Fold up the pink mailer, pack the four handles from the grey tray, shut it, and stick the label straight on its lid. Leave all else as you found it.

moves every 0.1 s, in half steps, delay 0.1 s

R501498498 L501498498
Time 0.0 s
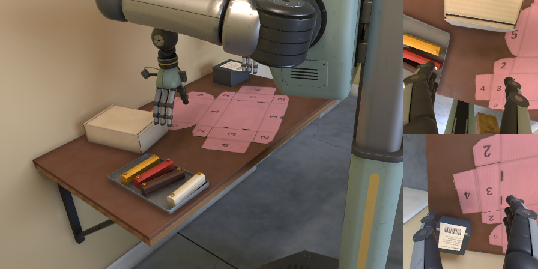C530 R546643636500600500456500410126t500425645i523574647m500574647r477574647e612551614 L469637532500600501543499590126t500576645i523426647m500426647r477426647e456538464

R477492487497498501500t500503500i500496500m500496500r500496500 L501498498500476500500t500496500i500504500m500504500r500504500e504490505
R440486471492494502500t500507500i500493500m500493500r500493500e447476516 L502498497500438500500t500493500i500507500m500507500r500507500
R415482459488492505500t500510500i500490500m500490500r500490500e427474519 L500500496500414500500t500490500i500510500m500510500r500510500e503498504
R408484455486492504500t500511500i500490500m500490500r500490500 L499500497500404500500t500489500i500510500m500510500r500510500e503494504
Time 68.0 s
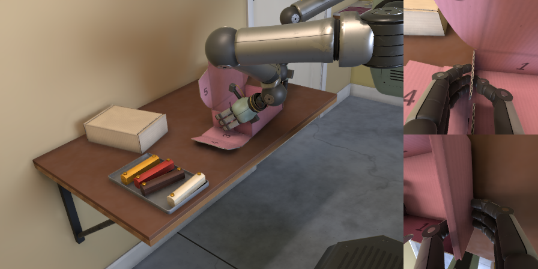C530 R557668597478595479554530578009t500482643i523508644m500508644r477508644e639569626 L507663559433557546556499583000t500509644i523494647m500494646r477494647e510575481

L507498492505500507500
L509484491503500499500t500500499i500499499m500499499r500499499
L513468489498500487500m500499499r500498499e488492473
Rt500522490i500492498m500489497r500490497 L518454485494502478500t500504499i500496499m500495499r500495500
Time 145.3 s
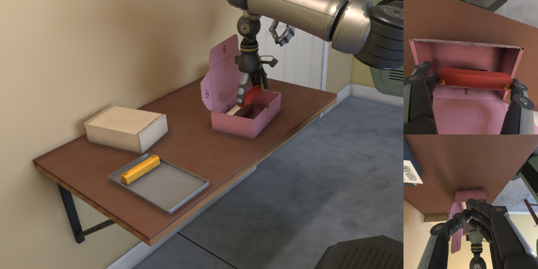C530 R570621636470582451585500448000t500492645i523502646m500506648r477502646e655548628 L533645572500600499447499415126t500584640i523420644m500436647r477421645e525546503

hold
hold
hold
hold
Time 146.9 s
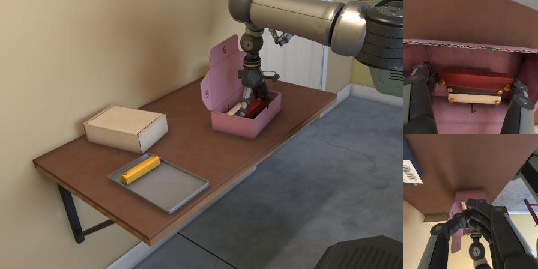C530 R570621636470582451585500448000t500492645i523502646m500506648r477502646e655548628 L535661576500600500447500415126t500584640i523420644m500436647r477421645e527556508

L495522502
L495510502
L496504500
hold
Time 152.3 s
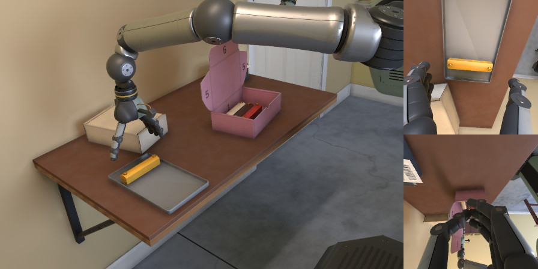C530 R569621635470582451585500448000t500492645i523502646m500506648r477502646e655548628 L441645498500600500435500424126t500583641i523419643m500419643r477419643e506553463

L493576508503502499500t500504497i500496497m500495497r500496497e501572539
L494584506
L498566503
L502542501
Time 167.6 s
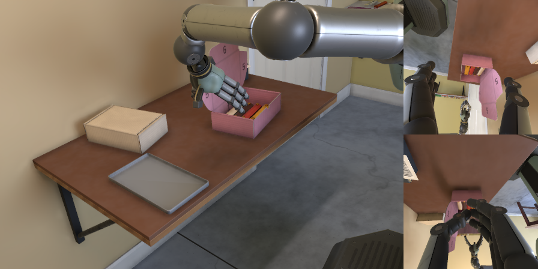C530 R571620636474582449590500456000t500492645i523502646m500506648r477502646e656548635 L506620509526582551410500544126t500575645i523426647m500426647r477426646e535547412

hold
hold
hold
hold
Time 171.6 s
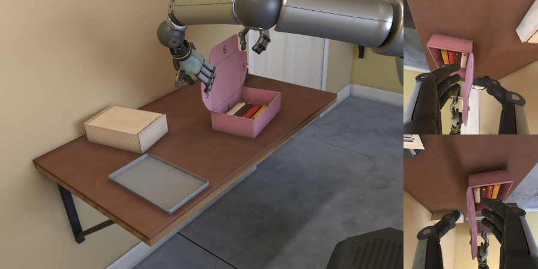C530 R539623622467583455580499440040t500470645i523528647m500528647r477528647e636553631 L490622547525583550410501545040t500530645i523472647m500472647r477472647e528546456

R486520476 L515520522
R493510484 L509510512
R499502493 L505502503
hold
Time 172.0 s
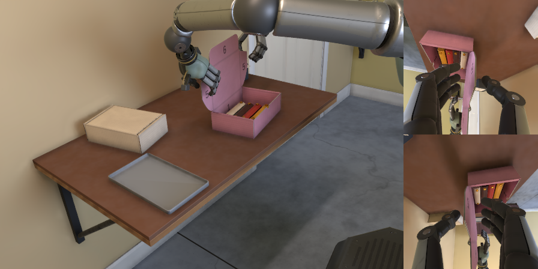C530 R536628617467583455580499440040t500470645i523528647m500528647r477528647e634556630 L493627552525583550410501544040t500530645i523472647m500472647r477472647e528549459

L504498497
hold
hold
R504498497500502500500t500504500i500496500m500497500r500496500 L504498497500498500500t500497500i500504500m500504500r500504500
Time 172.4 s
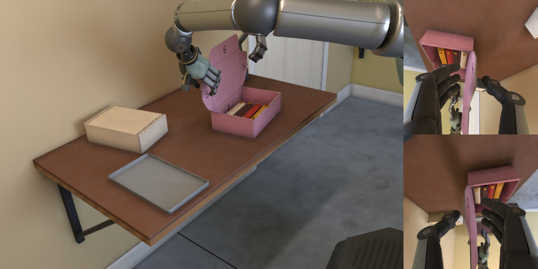C530 R536628617467583455580500440040t500470645i523528647m500528647r477528647e634556630 L493627552525583550410500544040t500530645i523472647m500472647r477472647e528550459

R504498497500504500500t500505500i500495500m500495500r500494500 L504498497500496500500t500496500i500505500m500505500r500505500
R505498496500506500500t500505500i500495500 L504498497500494500500t500496500i500505500m500505500r500505500
R505498496500506500500t500505500i500495500m500495500r500494500 L504498497500494500500t500496500i500505500m500505500r500505500
R505498498500506500500t500505500i500495500m500495500r500494500 L505498496500494500500t500496500i500505500m500505500r500505500
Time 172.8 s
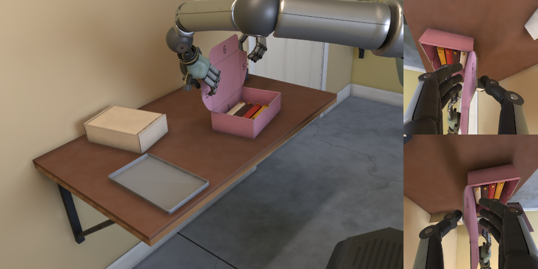C530 R536627617466583456579499438033t500474645i523524647m500524647r477523647e635557631 L494626552524583551409501542034t500527645i523476647m500476647r477476647e528550457

R504498497500506500500t500505500i500495500m500495500r500494500 L505498496500494500500t500496500i500505500m500505500r500505500
R505498496500506500500t500505500i500495500m500495500r500494500 L505498498500494500500t500496500i500505500m500505500r500505500
R505498496500506500500t500505500i500495500m500495500r500494500 L505498498500494500500t500496500i500505500m500505500r500505500
R505498496500508500500t500505500i500495500m500495500r500494500 L505500496499494502500t500496500i500505500m500505500r500505500e500496496
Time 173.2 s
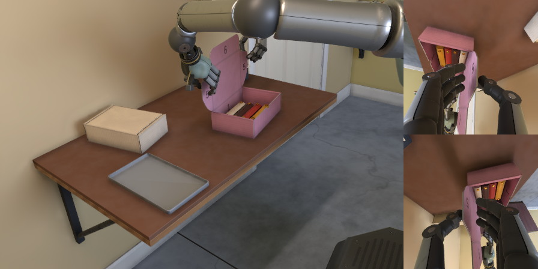C530 R537628617464583457575499434021t500480645i523518647m500518647r477516647e638557632 L494626552522583552407501537023t500523644i523482647m500482647r477482647e527550455

R505498496502510501500t500500499i500495500m500495500r500494500 L506498497499492502500t500496500i500505500m500505500r500505500
R507496492502514501500t500499500i500495500m500495500r500494500 L508498498499486502500t500496501i500505500m500505500r500505500
R508498491501520498500i500494500m500495500r500494500 L511498497497480501500t500496501i500505500m500505500r500505500
R510498487502526497500i500494500m500495500r500494500 L515498494497472501500t500496500i500505500m500505500r500505500
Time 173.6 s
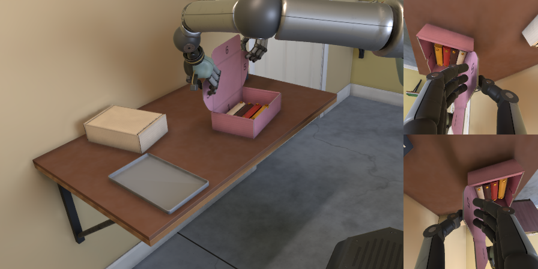C530 R537627616460583462569500427015t500481645i523512647m500513647r477509647e641558634 L495627552516583553404500529013t500519645i523488647m500488647r477488647e527550452

R511498485503532495500i500494500m500495500 L516496495496468503500t500495500i500505500m500505500r500505500
R511498485505536496500i500494500m500495500 L518498496495466502500t500499500i500505500m500505500r500503500
R511498485505536496500m500495500r500499499 L519498499493464501500t500498499i500501499m500501499r500501499
R510498483503536495500t500512496i500496498m500496498r500493497 L521498500493462501500t500488495i500504498m500504498r500506497
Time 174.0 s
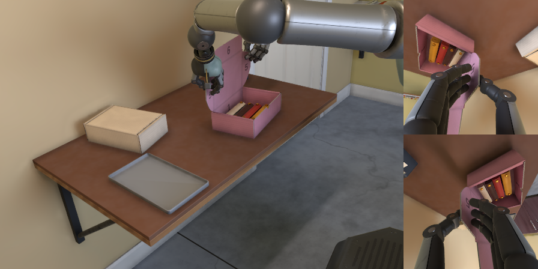C530 R539627614455585475549500413011t500479646i523506647m500507647r477506648e646560636 L498626551503585552400500505007t500518646i523493647m500493647r477491647e528550446

R508498482501538494500t500523490i500492495m500492495r500488494 L520498502493462501500t500477489i500509495m500509495r500511495
R506498481503538495500t500531484i500488492m500489493r500484492e485494494 L519498504493462501500t500470484i500512494m500512494r500515493
R505498480503538495500t500526486i500491494m500491495r500484492e480488491 L520498505493462501500t500475486r500516493e501488523
R504498481501538494500t500522489i500492497m500491496r500482492 L519498504494462499500i500507497m500512494r500516493e501486531
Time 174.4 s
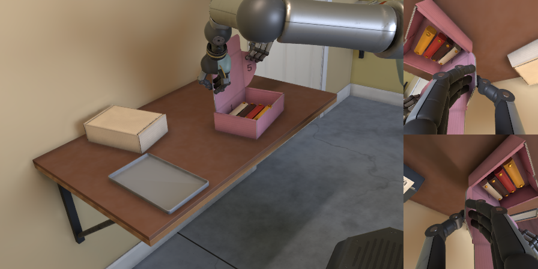C530 R540628610453588489523501403000t500486643i523500643m500502644r477504646e646560636 L501626552489588547403500477000t500511643i523499643m500496645r477492646e528550446

R504498481501538494500i500492497r500483492 L519500504494462499500
R504500481501538494500 L518500505494462499500t500478488r500514494
R504500481500538496500i500491495 L518500505494462499500i500508496
R503502483498538495500 L517500507497462498500
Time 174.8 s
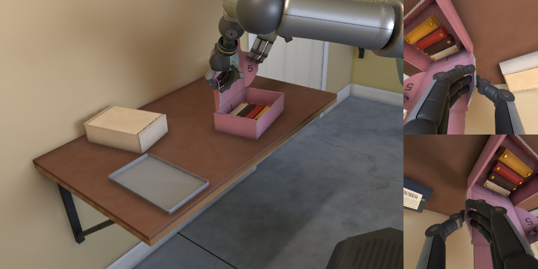C530 R541627607456590503495501400000t500486643i523500644m500502644r477503646e641557634 L505626553478590538413499451000t500511643i523499644m500496645r477493646e528547452

R501502482498538495500 L517500507497462498500
R501502482498538495500e456474473 L515502506497462498500
R501504482497540496500e456458468 L514502508497460498500
R500504484497540496500m500491495r500485493e458454465 L514502508497460496500
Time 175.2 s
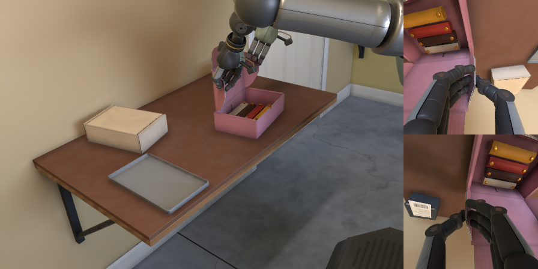C530 R541627603460591514468500405000t500486643i523500644m500502644r477503646e633554629 L508627554469591529430500428000t500511643i523499644m500496645r477494645e529546460

R500504484497540496500e458454460 L514502508498460495500
R500506484495538497500e459456459 L514504508500462496500e513492551
R500506484495538497500e464468462 L513504510499462497500i500509495m500513494r500513495e517476551
R504508484495536502500e469478469 L515506506503464499500e519472545
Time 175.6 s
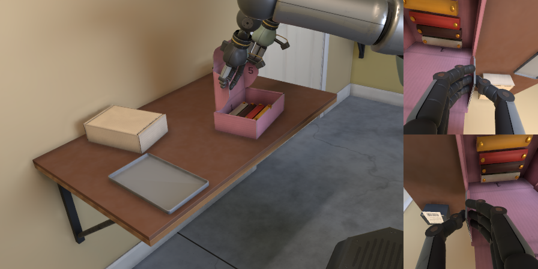C530 R540628600465591522445499416000t500487643i523500644m500502644r477503646e625544622 L511627556465591521450501413000t500511643i523499644m500496645r477494645e530544470

R509512484497532505500e477484476 L517508503505468498500e515478531
R514516483498526508500e487496486 L520512497508474502500e506492515
R520520481499520513500 L521518491512482507500e500506504
R526526482502512517500 L524524486515488511500
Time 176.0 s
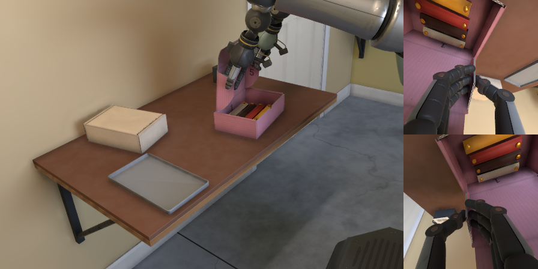C530 R541629596466589529427494432000t500487643i523499643m500502644r477503646e621540616 L515628557459589517472506404000t500511643i523499644m500496645r477494645e533539477

R529532484504506518500i500492495m500489494r500485493 L526530482516494513500
R531538485507500520500 L525536480514502517500
R532542488512494520500 L523540479513506518500
R530544492514490519500 L522542478512510520500
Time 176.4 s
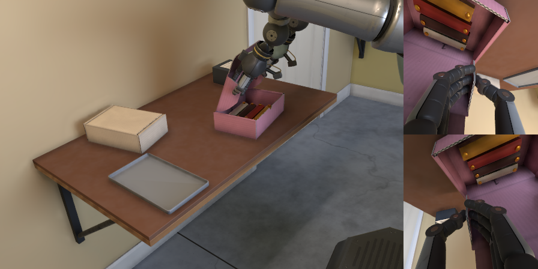C530 R546633593455582534426487434000t500487643i523498643m500502644r477503646e621542618 L520632554449582525474513404000t500511643i523499644m500496645r477494645e532541475

R529544493515488518500 L519542478508514523500
R528544495517486514500 L517542478505516524500
R527540497519486511500t500520490i500497499m500488494e482528492 L513538480503514523500
R522534498517488507500t500519490i500501501m500487493r500484493e481524489 L510532483501512519500e496538511
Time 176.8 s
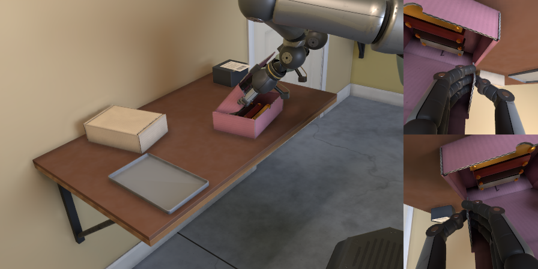C530 R552642591439568539437487424000t500488643i523493640m500503644r477503646e619548618 L524641550437568537461513409000t500511643i523500643m500496645r477494645e531547477

R516526500511492504500e486520492 L508526486499510513500t500479489i500508495m500514492r500512495
R511516501505496503500 L503514490499504506500
hold
Rm500486492 L502504497
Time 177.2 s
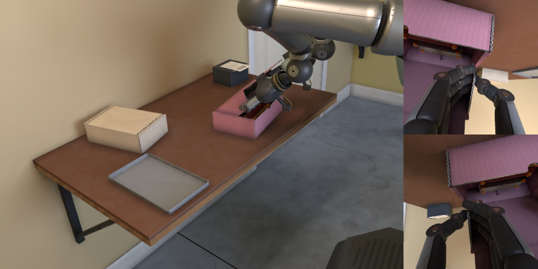C530 R554646590433562541442490419000t500488643i523494641m500503644r477503646e616552616 L525645548433562542454510412000t500511643i523501643m500496645r477494645e531553479

hold
hold
R513502498502500497500t500512495m500491496r500490496
R520502497503496495500t500502499m500498499r500498499
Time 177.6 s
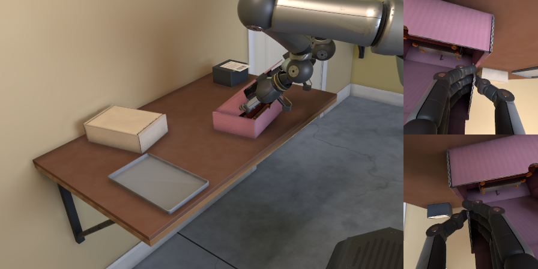C530 R554646590433562541442491419000t500488643i523494641m500503644r477503646e616552616 L525645548433562541454510412000t500511643i523501643m500496645r477494645e531553480

R517502498506494494500t500499500m500501500r500501500
R512500502507494492500i500501500
R509500500507494492500t500499499i500502500m500500499r500499499
R509496500507494492500t500499500i500502500m500500499r500499499
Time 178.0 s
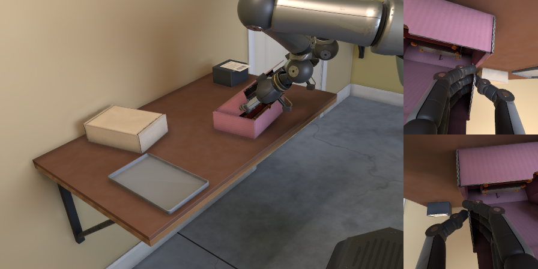C530 R556646590434563541446497416002t500487643i523494641m500506645r477507647e615551616 L525645548433562541454510412000t500511643i523501643m500496645r477494645e531553480

R516490495505494491500t500496500i500505501m500502499r500502499
R525480491501496489500t500491501i500515503m500510500r500509499
R534472485496498486500t500486501i500522504m500516500r500513498e513458501 Lt500480490m500515492r500511496
R542466482493498487500t500487501i500522504m500518500r500517498e515436490
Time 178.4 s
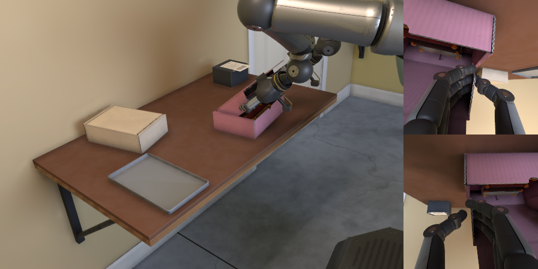C530 R560643589436566539449502414013t500482643i523503643m500513645r477512647e616549616 L525645548433562541454510412000t500511643i523501642m500496645r477494645e531553480

R548470492494498490500t500492501i500516503m500510501r500511500e525444500
R548480508497498494500i500509502m500503501r500506501
R541488525499492497500t500500501i500505501r500501501
R535492531503484499500e597524577
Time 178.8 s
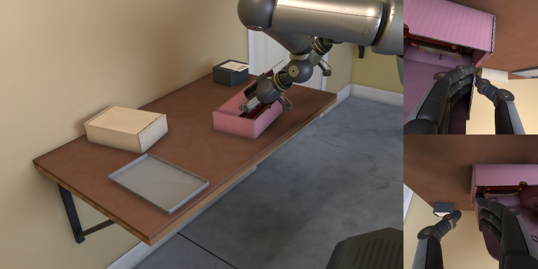C530 R570638589440572536451503413035t500472644i523522646m500525646r477525646e622538617 L525645548433562541454510412000t500511643i523501642m500496645r477494646e531553480

R526492531506476501500t500502500
R518492529508472502500
R513490526507470504500
R513490526507470504500t500501500
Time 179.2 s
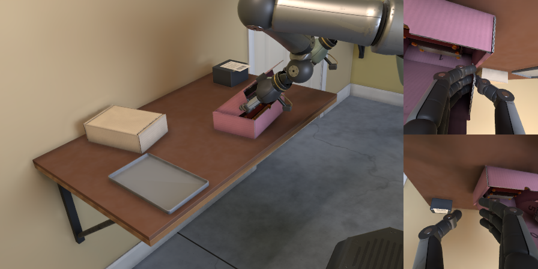C530 R575637596434570527467506406033t500474645i523523646m500524646r477524646e646544633 L525645548433562541454510412000t500511643i523501642m500496645r477494646e531553480

R512488527508468502500 Lm500516491
R510486526510464503500e653564510
R509482525510462506500e638564499
R508478523512464507500e610548488 L500502496
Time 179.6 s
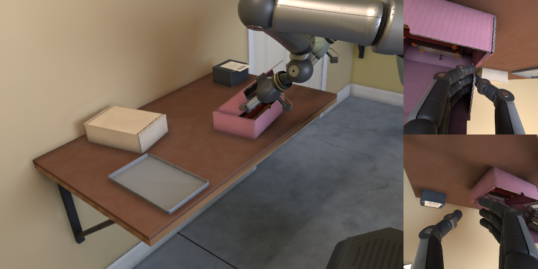C530 R577635602427567514491511401032t500474645i523523646m500524646r477524646e680557641 L525645548433562541454510412000t500511644i523501642m500496645r477494645e531553480

R504472514514464508500e576522487
R499466502516464509500
R496460495517466510500
R493456492517466510500
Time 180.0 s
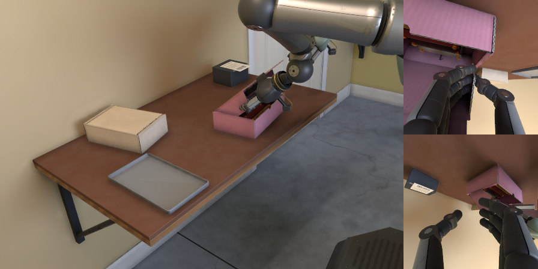C530 R577628604421562501516521404032t500474645i523523646m500524646r477524646e699564638 L525645548433562541454510412000t500511644i523501642m500496645r477494646e531553479

R491456491517466510500
R491456491517466510500
R492456489517468510500
R492458486517468510500
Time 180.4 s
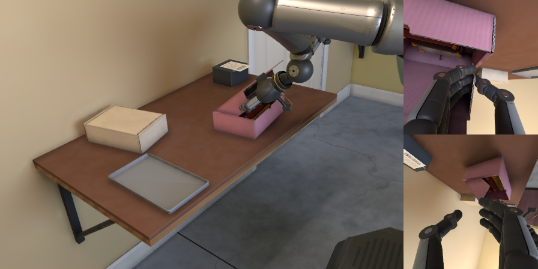C530 R576619603418556488537535414032t500474645i523523646m500524646r477524646e705564636 L525645548433562541454510412000t500511644i523501642m500496645r477494646e531553480

R488462480517468510500
R485472469519472511500
R481484453524474511500
R477500434526476510500
